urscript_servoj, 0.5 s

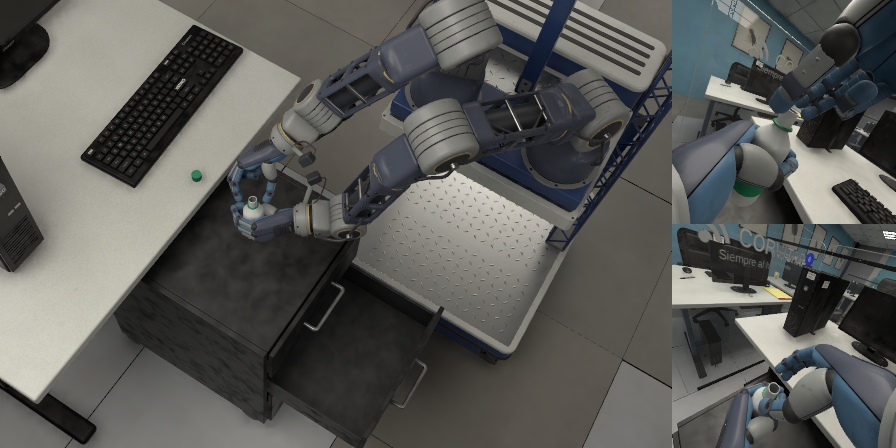R joints -20 35 -52 137 150 33 -87, 636 -315 929, 46 23 -86, 44 -90 0, 36, tips 13 15 105, 20 64 105, 5 64 105, -9 34 55. L joints -30 65 12 102 -20 -67 72, 642 -348 856, -6 -97 -23, -99 8 -9, 0, tips 14 -37 100, 16 -45 103, 3 -38 101, -10 -40 100. Torso joints 518. Camera 1246 121 2233, -44 -19 -88, -52 85 8
servoj([-0.3504, 0.6103, -0.9147, 2.3903, 2.6121, 0.5788, -1.5124]) # right
rq_move(141) # right
set_thumb([0.013, 0.015, 0.105]) # right
set_index([0.020, 0.064, 0.105]) # right
set_middle([0.005, 0.064, 0.105]) # right
set_ring([-0.009, 0.034, 0.055]) # right
servoj([-0.5312, 1.1402, 0.2078, 1.7804, -0.3557, -1.1618, 1.2532]) # left
rq_move(255) # left
set_thumb([0.014, -0.037, 0.100]) # left
set_index([0.016, -0.045, 0.103]) # left
set_middle([0.003, -0.038, 0.101]) # left
set_ring([-0.010, -0.040, 0.100]) # left
set_torso([0.518])

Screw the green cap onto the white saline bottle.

servoj([-0.1667, 0.5837, -0.9291, 2.3328, 2.2771, 0.6733, -1.6232]) # right
set_thumb([0.013, 0.014, 0.104]) # right
servoj([-0.5314, 1.1395, 0.2075, 1.7807, -0.3554, -1.1606, 1.2528]) # left
set_thumb([0.014, -0.053, 0.093]) # left
set_index([0.017, -0.034, 0.097]) # left
set_middle([0.004, -0.037, 0.100]) # left
set_ring([-0.009, -0.037, 0.099]) # left
